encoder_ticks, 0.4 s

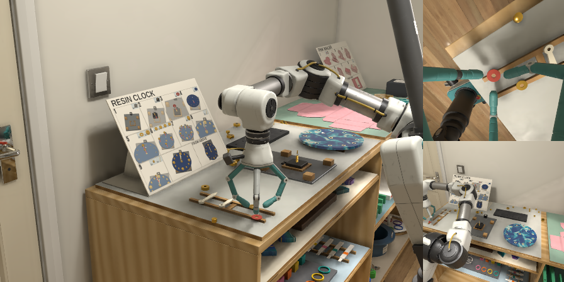R joints 131 -14 -92 80 -67 87 -31, 404 272 853, -1 0 -100, 55 -83 0, 39, tips 0 -26 167, 22 13 167, -22 13 167. Torso joints 129. Base. Camera -227 1236 1418, 60 -74 -30, -78 -63 0
3540,1894,1004,2960,1285,3040,1698,39,0,-26,167,22,13,167,-22,13,167,129,0,0,2048

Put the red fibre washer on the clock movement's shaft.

3529,1894,991,2975,1271,3025,1708,39,0,-26,167,22,13,167,-23,13,167,129,0,0,2048
